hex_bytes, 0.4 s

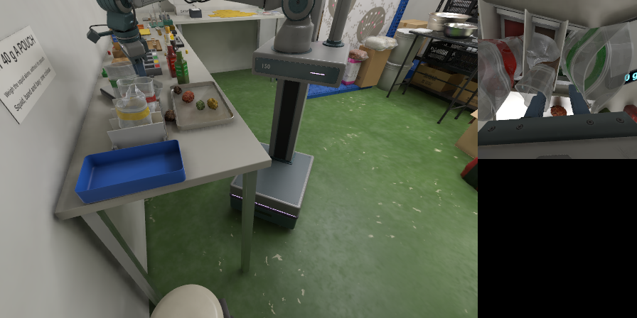R -325 277 730, -2 99 15, -58 -14 80, 38. Base. Camera 1236, 0 66 75, 100 0 0

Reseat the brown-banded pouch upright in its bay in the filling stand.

8507D0889750A2585CB97800800800
